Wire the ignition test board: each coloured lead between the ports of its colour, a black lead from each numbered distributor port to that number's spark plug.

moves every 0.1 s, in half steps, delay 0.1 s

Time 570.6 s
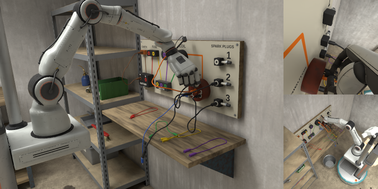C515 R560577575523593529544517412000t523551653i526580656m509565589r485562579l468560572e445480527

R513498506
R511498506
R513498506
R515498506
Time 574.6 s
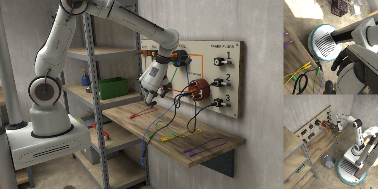C515 R513586542509585552428541445020t524538654i524596656m509562605r486557594l470555585e438471506

R469546474512530518500
R469548476512530518500
R471546476512528518500
R471546476512528518500
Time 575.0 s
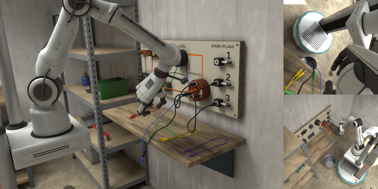C515 R507596538510581557412534467020t524538654i524596656m509562605r486557594l470555585e442473502

R471548478512530518500
R472548480512530518500
R474550482512530518500
R476550487512530518500
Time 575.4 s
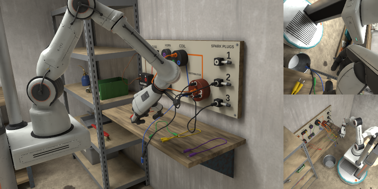C515 R501606534513578562403523491020t524538654i524596656m509562605r486557594l470555585e448476498

R479552489512530518500
R481554491512530518500
R482558496512530518500
R482556498512530518500
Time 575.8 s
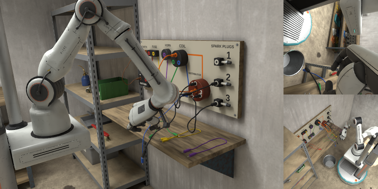C515 R497618532517574565402509515020t524538654i524596656m509562605r486557594l470555585e456482492

R484558498512532518500
R486556500510532515500
R487554504510530515500
R491552507512530516500
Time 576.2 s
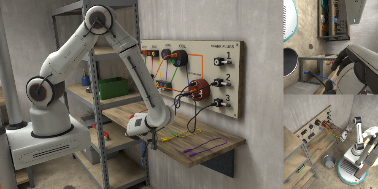C515 R494630533522571566408494538020t524538654i524596656m509562605r486557594l470555585e465491486

R496548512512528516500
R500542516508524513500
R503538521505516509500
R507536523503508504500
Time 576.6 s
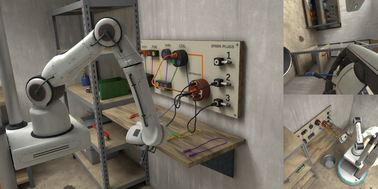C515 R494641536528569566420478556020t524538654i524596656m509562605r486557594l470555585e474504482

R506522515
hold
hold
hold
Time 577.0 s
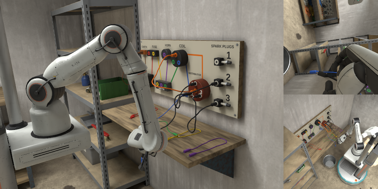C515 R495645539528569567422477557020t524538654i524596656m509562605r486557594l470555585e476507483

hold
R496508501
R491518507502502500500
R488522511
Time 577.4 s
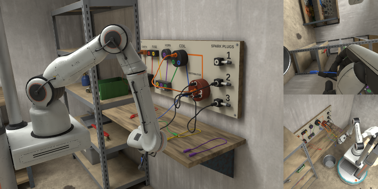C515 R494646540529569567422477558020t524538654i524596656m509562605r486557594l470555585e476507483

R491522509
R497520510500500498500
R503516510
R503512510
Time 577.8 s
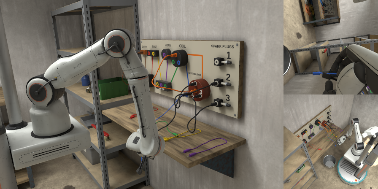C515 R493651543529568567422477558020t524538654i524596656m509562605r486557594l470555585e479511484

R501508506
R502504502
hold
hold
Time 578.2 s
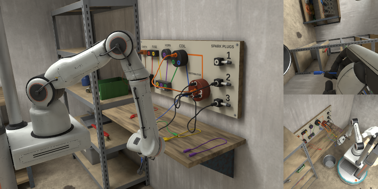C515 R493652544529568567422477558020t524538654i524596656m509562605r486557594l470555585e480512486

hold
Rt501505500i501496500
hold
Ri500496500
Ri500496500
Ri500496500
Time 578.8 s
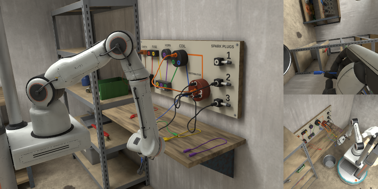C515 R493652544530568567422477558013t525543654i525592656m509562605r486557594l470555585e480512486

Rt500501500i501495500
Rt500502500i501495500
Rt500503500i501495500
Rt500503500i500495500
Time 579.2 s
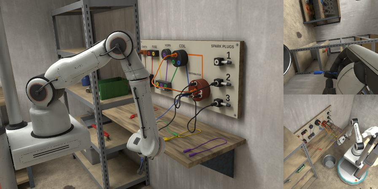C515 R493652544530568567422477558009t525544654i526587656m509562605r486557594l470555585e480512486

Rt500503500i500495500
Rt500503500i500495500
Rt500504500i501495500
Rt500504500i501495500
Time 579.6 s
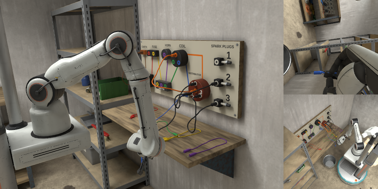C515 R493652544530568567422477558003t525547654i526582657m509562605r486557594l470555585e480512486

Rt500504498i500496497r500500499l500500499
Rt501513494i502487492m500500496r500501496l500501497
Rt503522488i504479486r500500496l501500496
Rt503524487i505478485m500500495r500500496l501501496
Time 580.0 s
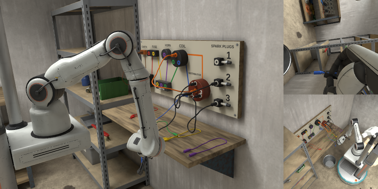C515 R493652544530568567422477558000t524550654i526579656m509562603r486557592l469556583e480512486

Rt504525487i505477486m500500495r500500496l501501496
Rr500501496
Rm500500496r500501496l501501497
Rt503522489i504480488m500500496r500501496l500501497
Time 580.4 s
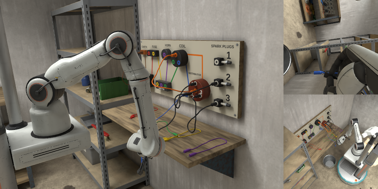C515 R493652544530568567422477558000t525550654i526579656m509562598r486558587l470557578e480512486

Rm500500496r500501496l500501497
Rm500500496r500501496l500501497
Rm500500496r500501496l500501497
hold
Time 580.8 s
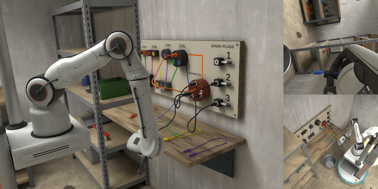C515 R493652544530568567422477558000t525550654i527579656m509562593r486559582l469558574e480512486

R497490496m500501497r499502498l500501498
R489472490
R484452484499496496500
R481440479497488492500
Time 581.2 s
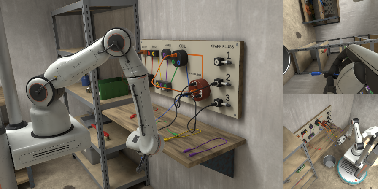C515 R492648543530568567422477558000t525550654i527579656m509563589r486560580l469560572e478510485

R483430476494480485500t504524487i504477486m500501500r500501499
R486426472492474481500t504525486i504476485
R490426470491472479500
R494424471491470477500i505477485
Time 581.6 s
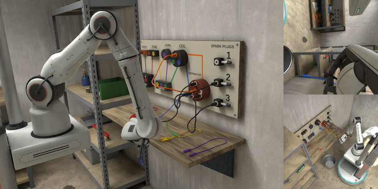C515 R488633538528568568412491546000t525550654i526579656m509564589r486561579l469560572e468494485

R498424471491470477500
R500424472491470479500
R504424472491470479500
R507422475491470477500
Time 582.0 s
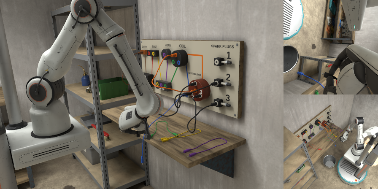C515 R488617532526568569404510526000t525550654i526579656m509564589r486561579l469560572e453479488

R511424477493470479500
R515422478491470479500
R519424478491470477500
R519424478491472477500
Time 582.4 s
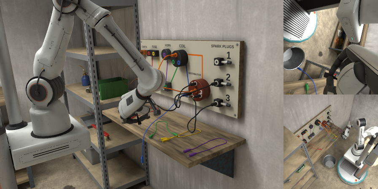C515 R490600527523569569404527504000t525550654i526579656m509564589r486561579l469560572e437470492

R519422478491472479500
R521420479491470477500
R521424479491470477500
R523424479491470477500
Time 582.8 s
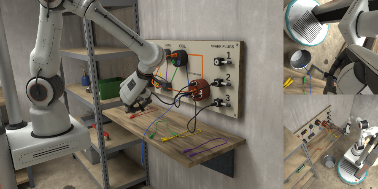C515 R494583523520570569412543482000t525550654i526579656m509564589r486561579l469560572e423465494

R527426481491472477500
R536430485491472477500
R544434488491470477500
R552440491491470477500
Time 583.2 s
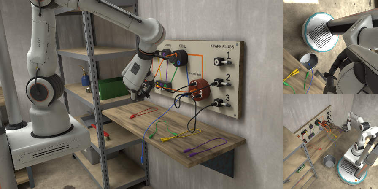C515 R500568520518571568426555461000t525550654i526579656m509564589r486561579l469560572e414463496

R558442492491472477500
R559446494493472477500
R561446494493472477500
R561446494491474477500
